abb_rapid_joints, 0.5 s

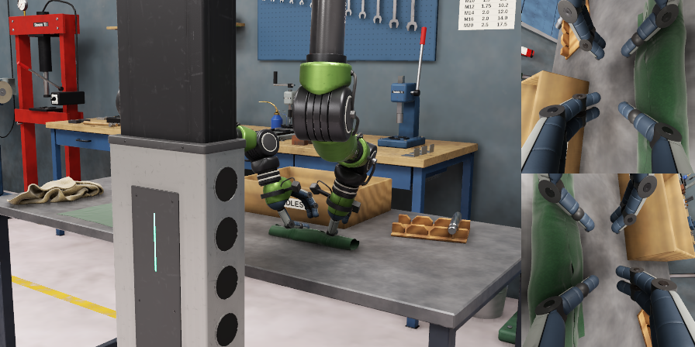R joints -17 -15 91 19 -72 -5, 415 -51 43, 61 42 -67, 74 0 67, 24, tips 0 -22 145, 12 19 147, -12 19 146. L joints -19 -14 90 19 -71 -4, 416 40 42, 61 -43 -67, -74 0 -67, 25, tips 0 23 146, 12 -19 147, -12 -19 146. Torso joints 839. Base. Camera -1011 -862 458, 79 59 -17, 60 -80 0
T_ROB_R: MoveAbsJ [-16.9,-15.0,91.0,19.1,-71.9,-4.9], vmax, fine, tool0;
T_ROB_R: g_MoveTo 23.6;
T_ROB_R: Set_thumb [0.0,-21.6,145.5];
T_ROB_R: Set_index [11.5,19.2,146.7];
T_ROB_R: Set_middle [-11.5,19.1,146.3];
T_ROB_L: MoveAbsJ [-18.8,-14.4,90.3,19.1,-71.0,-3.6], vmax, fine, tool0;
T_ROB_L: g_MoveTo 24.6;
T_ROB_L: Set_thumb [0.0,22.8,145.8];
T_ROB_L: Set_index [11.5,-18.9,146.5];
T_ROB_L: Set_middle [-11.5,-18.8,146.4];
Set_torso [839.5];
Set_base [0.0,0.0,0.0];

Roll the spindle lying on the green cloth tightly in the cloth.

T_ROB_R: MoveAbsJ [-17.9,-18.5,97.7,18.7,-73.9,-3.0], vmax, fine, tool0;
T_ROB_R: g_MoveTo 23.7;
T_ROB_R: Set_thumb [0.0,-21.2,145.1];
T_ROB_R: Set_index [11.5,19.1,146.3];
T_ROB_R: Set_middle [-11.5,19.5,146.4];
T_ROB_L: MoveAbsJ [-19.9,-17.9,97.2,18.5,-73.6,-1.4], vmax, fine, tool0;
T_ROB_L: g_MoveTo 23.4;
T_ROB_L: Set_thumb [0.0,21.1,145.5];
T_ROB_L: Set_index [11.5,-19.3,146.6];
T_ROB_L: Set_middle [-11.5,-19.2,146.5];
Set_base [0.1,0.0,0.0];
